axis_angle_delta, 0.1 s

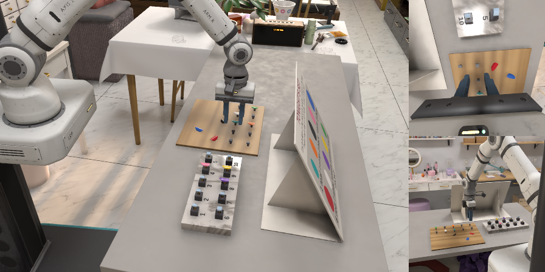R 619 119 92, 0 -1 -100, -99 10 0, 33. Base. Camera 606 -848 699, -6 82 -57, 100 9 1

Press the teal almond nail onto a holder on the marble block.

position: 0.5 6.4 -0.7; rotation: 0.36 0.24 -0.90 1.1
base: 0.0 0.0 0.0
